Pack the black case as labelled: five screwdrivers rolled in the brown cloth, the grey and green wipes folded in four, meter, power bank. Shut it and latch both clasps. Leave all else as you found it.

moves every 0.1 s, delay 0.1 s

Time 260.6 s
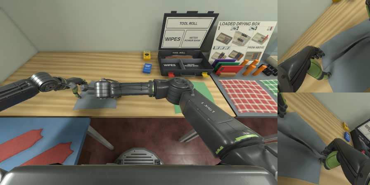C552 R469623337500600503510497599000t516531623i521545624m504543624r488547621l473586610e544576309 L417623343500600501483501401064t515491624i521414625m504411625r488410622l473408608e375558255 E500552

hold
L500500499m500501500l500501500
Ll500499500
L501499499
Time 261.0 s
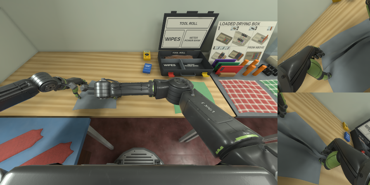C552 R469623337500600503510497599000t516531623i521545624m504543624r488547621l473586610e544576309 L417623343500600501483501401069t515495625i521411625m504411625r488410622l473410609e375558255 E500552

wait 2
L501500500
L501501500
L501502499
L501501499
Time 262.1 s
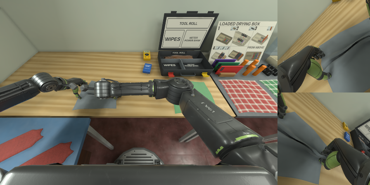C552 R469623337500600503510497599000t516531623i521545624m504543624r488547621l473586610e544576309 L417624343500600501483501401064t515495625i521416625m504415625r488413622l472414609e375558255 E500552

Lt500496500i500505500m500505500r500504500l500504500
Lt500496500i500505500m500505500r500505500l500505500
Lt501495500i500505500m500505500r500505500l500505500
Li500505500m500505500r500505500l500505500
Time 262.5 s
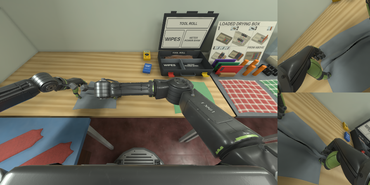C552 R469623337500600503510497599000t516531623i521545624m504543624r488547621l473586610e544576309 L417624343500600501483501401057t514493624i521422625m504420625r488418622l472420609e375558255 E500552

Lt501495500i500505500m500505500r500505500l500505500
Lt500495500i500505500m500505500r500505500l500505500
Lt500494500i500505500m500505500r500505500l500505500
Lt500494500i500505500m500505500r500506500l500505500
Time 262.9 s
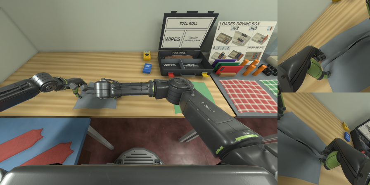C552 R469623337500600503510497599000t516531623i521545624m504543624r488547621l473586610e544576309 L417624343500600501483501401048t515490624i521428625m504426625r488424622l472426609e375558255 E500552

Lt500494500i500505500m500505500r500506500l500505500
Lt501494500i500505500m500505500r500506500l500505500
Lt501494500i500505500m500505500r500506500l500505500
Lt501494500i500505500m500505500r500506500l500505500
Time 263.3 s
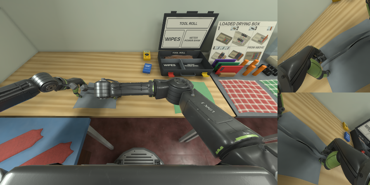C552 R469623337500600503510497599000t516531623i521545624m504543624r488547621l473586610e544576309 L417624343500600501483501401037t515485624i521434625m504432625r488432622l472432609e375558255 E500552

Lt500494500i500505500m500505500r500506500l500505500
Lt500493500i500505500m500505500r500506500l500506500
Lt500493500i500505500m500505500r500506500l501506500
Lt500493500i500505500m500505500r500506500l501506500
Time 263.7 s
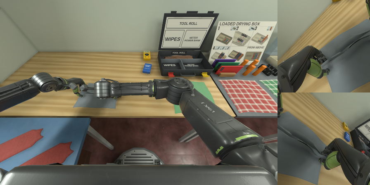C552 R469623337500600503510497599000t516531623i521545624m504543624r488547621l473586610e544576309 L417624343500600501483501401025t514480624i521440625m504439625r488439622l472439609e375558255 E500552

Lt501493500i500505500m500505500r500506500l500506500
Lt501493500i500505500m500505500r500506499l500505500
Lt501493500i500506500m500505500r500506499l500505500
Lt500492500i500506500m500505500r500506500l500506500
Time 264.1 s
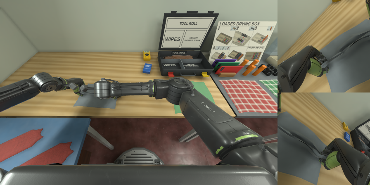C552 R469623337500600503510497599000t516531623i521545624m504543624r488547621l473586610e544576309 L417624344500600501483501401013t515473625i521446626m504445625r488446622l472446609e375558255 E500552

Lt500493500i500506499m500505500
Lt500492500i500506499m500505500r500504500
Lt500496499m500506499
L500502499t502481494i499509496m500505497
